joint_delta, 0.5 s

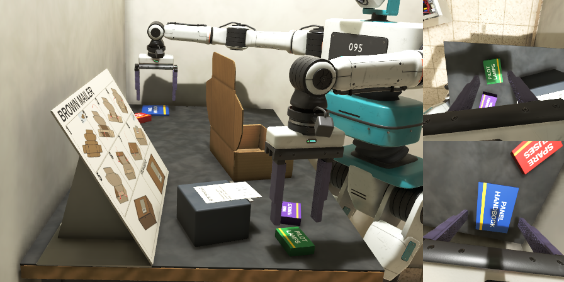R joints 88 65 -82 37 77 -92 -94, 442 -702 908, -6 -12 -99, 91 -41 0, 127. L joints 96 31 -103 45 -79 87 -94, 622 332 910, 0 0 -100, 96 -29 0, 70. Torso joints 332. Camera 1147 878 1282, -50 -81 -30, -86 51 4

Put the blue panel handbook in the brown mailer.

R461489507485512532500490 L500501500501500500500500
